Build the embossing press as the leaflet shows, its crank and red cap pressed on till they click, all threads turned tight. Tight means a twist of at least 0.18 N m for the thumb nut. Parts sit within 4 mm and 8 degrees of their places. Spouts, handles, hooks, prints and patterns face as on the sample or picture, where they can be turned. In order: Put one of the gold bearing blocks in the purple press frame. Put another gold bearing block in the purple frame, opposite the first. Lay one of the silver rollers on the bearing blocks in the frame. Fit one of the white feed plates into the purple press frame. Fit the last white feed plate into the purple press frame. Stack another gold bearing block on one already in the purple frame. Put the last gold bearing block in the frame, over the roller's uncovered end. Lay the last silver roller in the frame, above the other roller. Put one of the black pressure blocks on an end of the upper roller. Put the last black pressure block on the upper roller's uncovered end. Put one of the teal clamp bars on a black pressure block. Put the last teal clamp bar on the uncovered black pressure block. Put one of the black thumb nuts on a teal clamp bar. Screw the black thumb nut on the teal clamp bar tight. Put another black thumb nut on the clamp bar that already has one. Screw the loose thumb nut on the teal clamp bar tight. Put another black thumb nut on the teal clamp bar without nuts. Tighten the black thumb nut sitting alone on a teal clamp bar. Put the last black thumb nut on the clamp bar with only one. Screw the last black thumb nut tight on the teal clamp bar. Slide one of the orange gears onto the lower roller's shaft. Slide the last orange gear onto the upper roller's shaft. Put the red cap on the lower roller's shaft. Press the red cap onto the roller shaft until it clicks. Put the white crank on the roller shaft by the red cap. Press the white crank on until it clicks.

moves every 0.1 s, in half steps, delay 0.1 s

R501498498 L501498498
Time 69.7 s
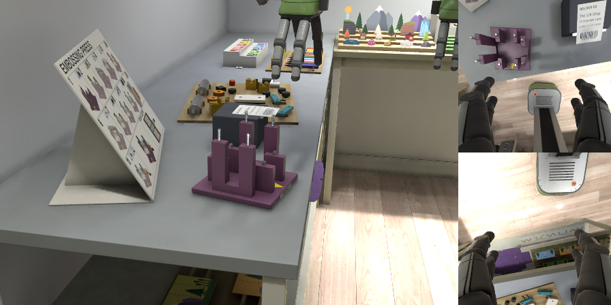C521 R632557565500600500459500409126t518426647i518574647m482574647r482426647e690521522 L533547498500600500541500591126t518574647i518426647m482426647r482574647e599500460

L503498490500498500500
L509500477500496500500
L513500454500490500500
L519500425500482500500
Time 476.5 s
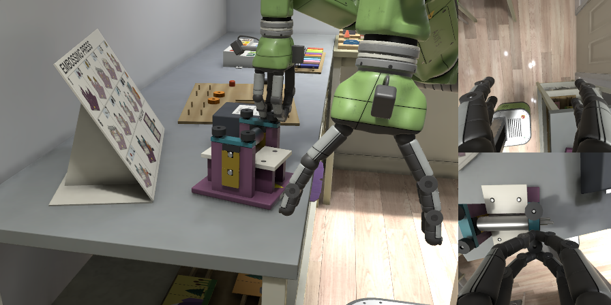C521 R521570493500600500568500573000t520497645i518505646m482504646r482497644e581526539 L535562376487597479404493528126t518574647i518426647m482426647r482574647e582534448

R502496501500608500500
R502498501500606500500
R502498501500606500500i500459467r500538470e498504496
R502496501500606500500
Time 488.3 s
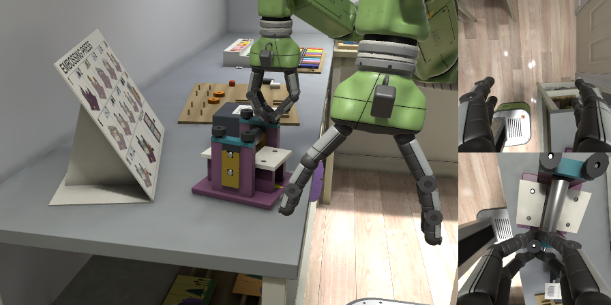C521 R521570493500600500403500526004t519490646i518510646m482510646r482491646e579533538 L535562376487597479404493528126t518574647i518426647m482426647r482574647e582534448

Rr500495501
R502498501r500498500
R502498501500476500500r500499500
R502498501500434500500
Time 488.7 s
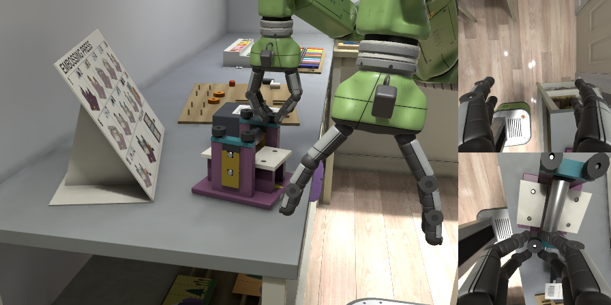C521 R521570492500600500402500519009t518488647i518512647m482512646r482487646e579533538 L535562376487597479404493528126t518574647i518426647m482426647r482574647e582534448

R501498503500404500500
R502500504500394500500
R503500502500394500500
R503498502500394500500
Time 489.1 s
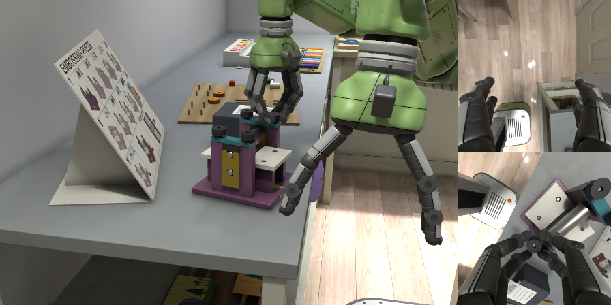C521 R521570493500600500422500438009t518488647i518512647m482512646r482487646e580529538 L535562376487597479404493528126t518574647i518426647m482426647r482574647e582534448

R502498501500394500500
R502498501500394500500
R502498501500394500500
R502498501500394500500
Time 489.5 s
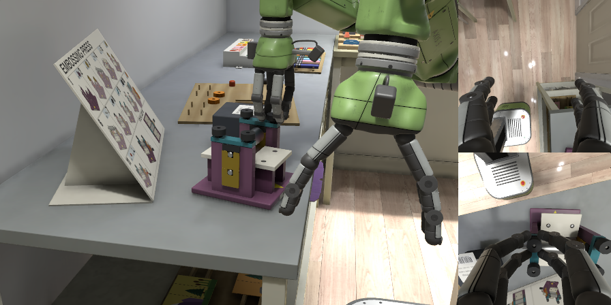C521 R521570493500600500480500402009t518488647i518512647m482512646r482487646e580525539 L535562376487597479404493528126t518574647i518426647m482426647r482574647e582534448

R503498502500394500500
R503498502498394499500
R503500502500392500500
R502498501500392500500e500496500
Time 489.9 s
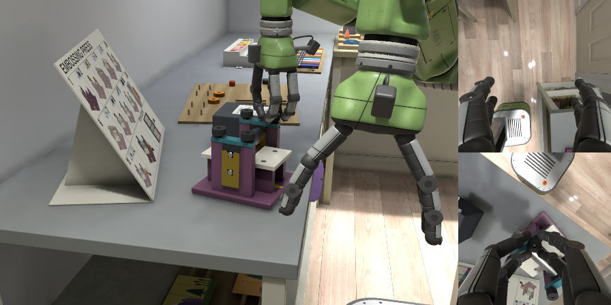C521 R521570493500600500565500424009t518488647i518512647m482512646r482487646e581521540 L535562376487597479404493528126t518574647i518426647m482426647r482574647e582534448

R502498501500394500500e500504500
R502498501500394500500e500500500
R502498501500394500500e500500500
R503498502500394500500
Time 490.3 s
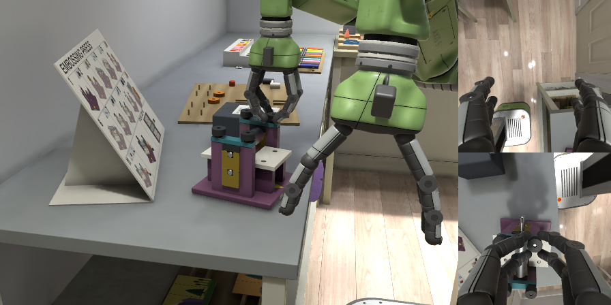C521 R521570493500600500599500485009t518488647i518512647m482512646r482487646e581522539 L535562376487597479404493528126t518574647i518426647m482426647r482574647e582534448

R503498502500394500500
R502498501499394502500
R502500501499394502500
R503500502500394500500
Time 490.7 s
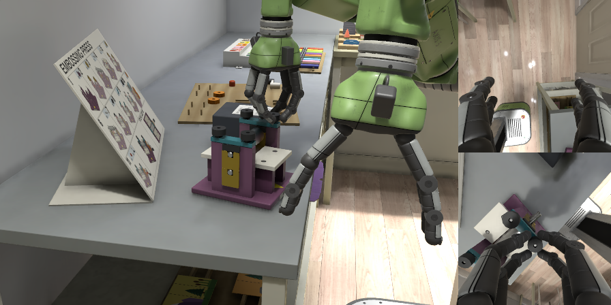C521 R521570493500600500573500568009t518488647i518512647m482512646r482487646e582518540 L535562376487597479404493528126t518574647i518426647m482426647r482574647e582534448

R503498502500394500500
R502498501500392500500
R502498501500416500500
R503498502500460500500
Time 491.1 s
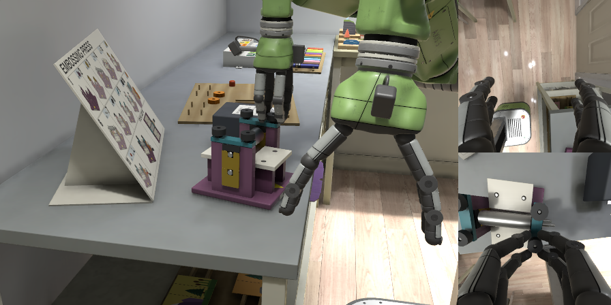C521 R521570492500600500518500598009t518488647i518512647m482512646r482487646e582515540 L535562376487597479404493528126t518574647i518426647m482426647r482574647e582534448

hold
hold
hold
hold
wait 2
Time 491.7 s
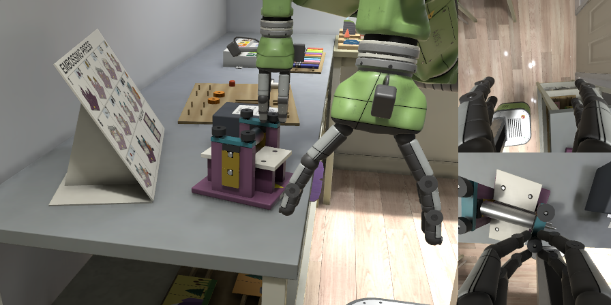C521 R521570493500600500514500599009t518488647i518512647m482512646r482487646e582515540 L535562376487597479404493528126t518574647i518426647m482426647r482574647e582534448

hold
Rt500506500i500495500m500495500r500504500
hold
Rt500506500i500495500m500495500r500504500
Rt500504499i500495500m500495500r500504500
Rm500500499r500504500
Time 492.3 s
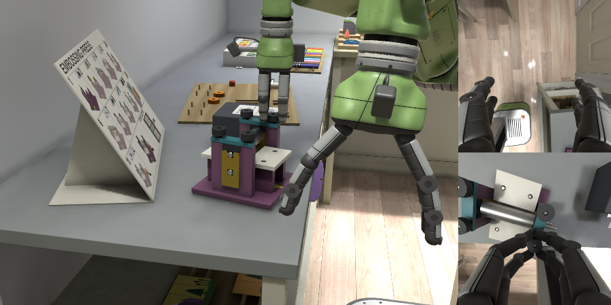C521 R521570493500600500514500599000t518493647i518508647m482508647r482492647e582515540 L535562376487597479404493528126t518574647i518426647m482426647r482574647e582534448

Rt500503499m500500499r500505500
Rt500513494i500483491m500482491r500516492
Rt500525486i500467478m500466479r500531480
R502498504t500529481i500462471m500461472r500535473
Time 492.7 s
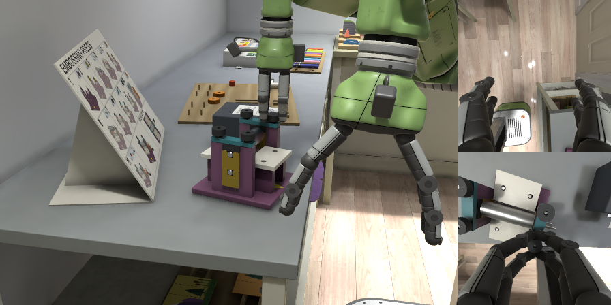C521 R522570493500600500514500599000t519497646i518505646m482505645r482495646e582515540 L535562376487597479404493528126t518574647i518426647m482426647r482574647e582534448

Ri500462472r500535474
Ri500463472m500463473r500536473
hold
Rt499521487i500469479m500469480r500530480
Rt499520487r500529480
R502498501500524500500
R502498501500566500500
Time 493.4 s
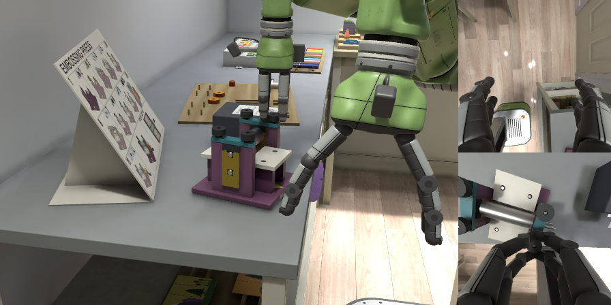C521 R522570493500600500521499598000t519498645i518505646m482503645r482496645e582516540 L535562376487597479404493528126t518574647i518426647m482426647r482574647e582534448

R502496501499594502500t499522486i500467477m500469479r500530479
R503498502499604502500
R502498501500606500500t499526483i500464473m500465474r500533475
R502498501500606500500t499528481i500460469m500461470r500536472
